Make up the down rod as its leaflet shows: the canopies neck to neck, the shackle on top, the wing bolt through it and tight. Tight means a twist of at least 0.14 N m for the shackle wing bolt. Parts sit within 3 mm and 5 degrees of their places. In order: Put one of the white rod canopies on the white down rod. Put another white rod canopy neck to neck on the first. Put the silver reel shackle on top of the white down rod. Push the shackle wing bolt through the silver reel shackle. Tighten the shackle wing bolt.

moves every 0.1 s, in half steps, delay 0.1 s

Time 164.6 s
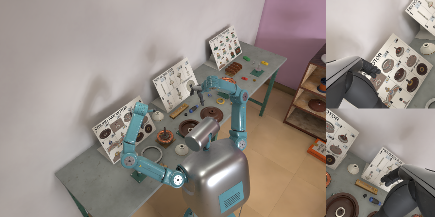C545 R547777550500600500448500585096t515488623i521606624m504606625e613773550 L454785513500600500552500415096t515512623i521394624m504394625e445792450

hold
Rm500498500
Ri498500500m500481499
Ri496500500m500456485
Ri495500500m501445462
Rm502459456
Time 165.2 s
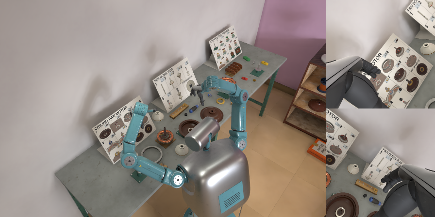C545 R547777550500600500448500585086t515488623i518605624m504573618e613773550 L454785513500600500552500415096t515512623i521394624m504394625e445792450

Ri498500500
Rm501496487
Rm501499493
Rm500500495
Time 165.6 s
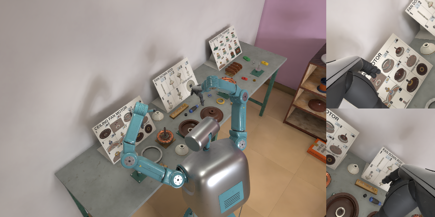C545 R547777550500600500448500585071t515488623i516605624m506544579e613773550 L454785513500600500552500415096t515512623i521394624m504394625e445792450

R501496498 L501496498
R502488497e502488497 L502486497e504488498
R502476497e504476493 L502474497e505476496
R503464495502500501500e504468490 L503464495502500501500e508468495
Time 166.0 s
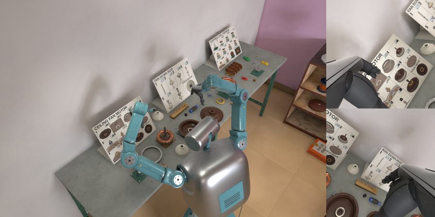C545 R547774550500600500448500585072t515488623i516605624m506544574e613771549 L454782513500600500552500415096t515512623i521394624m504394625e446789450

R502456497e499464490 L502458497e511462497
R500448500e496460488 L500450500e513456501
R500448500e497458486 L500446500e514454504
R501454498e500460488 L500454500e512458500
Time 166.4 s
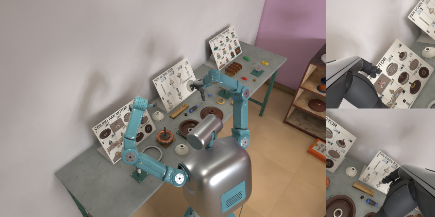C545 R547764549500600501448499585072t515488623i516605624m506544574e613764547 L455773512500600501552501415096t515512623i521394624m504394625e448782450

R500460500e501462491 L500460500e508462498
R500460500e500462493 L500460500e508462498
R500458500e500462493 L500458500e508460498
R500458500e501460491 L500458500e508460498
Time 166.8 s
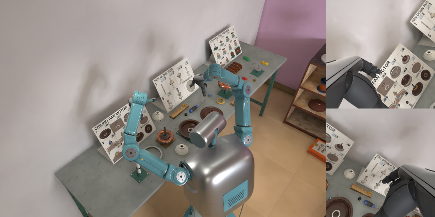C545 R548753549500600501448499585072t515488623i516605624m506544574e612753544 L455762512500600501552501415096t515512623i521394624m504394625e451771450

R499458502e501460491 L500458500e508460498
R499456502e499460490 L499454502e512458500
R499456502e499460490 L499456502e512458500
R500458500e499462490 L500460500e510460499
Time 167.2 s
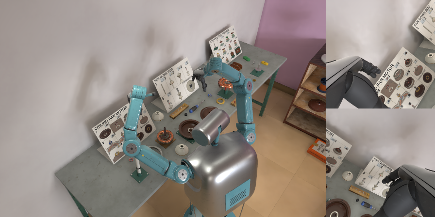C545 R548744549500600500448499585072t515488623i516605624m506544574e612745542 L455752512500600500552501415096t515512623i521394624m504394625e454761450

R498464499e500464493 L500464500e507466500
R499462502e500464493 L499462502e509464501
R498460503e500462493 L498460503e509462501
R499460502e500462493 L499460502e509460501
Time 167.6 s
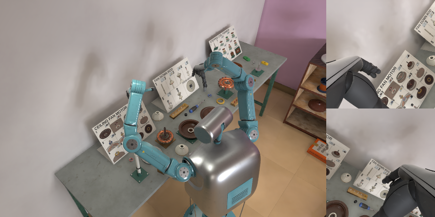C545 R547736549500600500448499585072t515488623i516605624m506544574e612739541 L454745512500600501552501415096t515512623i521394624m504394625e455755450

R499462502e500462493 L499462502e509462501
R499464502e499464494 L499466502e508464503
R498470503e501468498 L498472503e503468499
R498480503498500499500e502476504 L498482503e501476498
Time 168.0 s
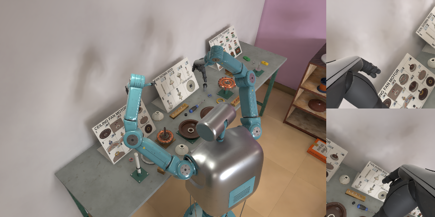C545 R547728550500600501448499585072t515488623i516605624m506544574e612729539 L454736513500600500552500415096t515512623i521394624m504394625e457745450

L499492502498500499500
hold
L499500502500500500500
R500498500
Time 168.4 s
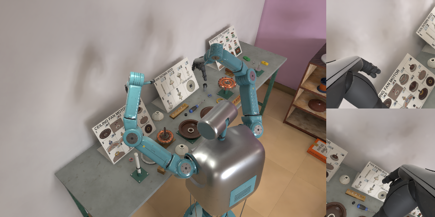C545 R547727550500600500448500585072t515488623i516605624m506544574e612728540 L454736514500600500552499415096t515512623i521394624m504394625e457744450

hold
hold
B500499504
B499497513
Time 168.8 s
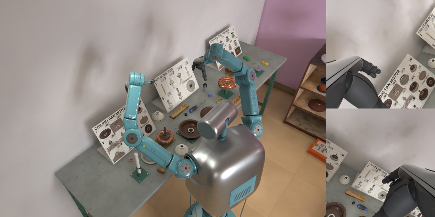C545 R547727550500600500448500585072t515488623i516605624m506544574e612727540 L454735513500600500552500415096t515512623i521394624m504394625e457744450

B497494523
B496492533
B496490542
B495487551
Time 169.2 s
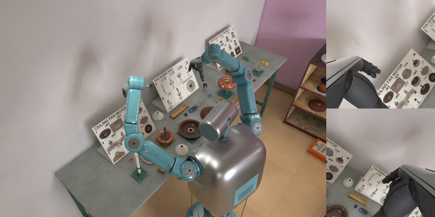C545 R540727547500600500439500580072t515488623i516605624m506544574e606727543 L451735501500600500561500420096t515512623i521394624m504394625e461744438

B495485558
B494484564
B494483570
B493481574
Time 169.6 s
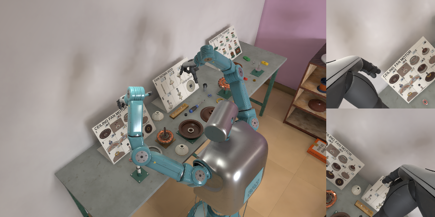C545 R529727541500600500427500568072t515488623i516605624m506544574e597727548 L450735480500600500573500432096t515512623i521394624m504394625e468744423

B493481576
B493481577
B494481576
B494481575
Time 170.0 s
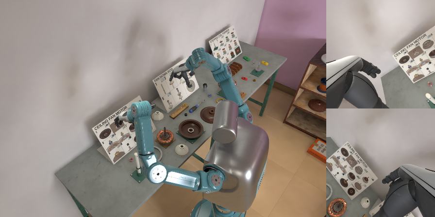C545 R516727529500600500413500549072t515488623i516605624m506544574e580727551 L453735451500600500587500451096t515512623i521394624m504394625e485744400

B494482572
B494483567
B494485561
B495487555
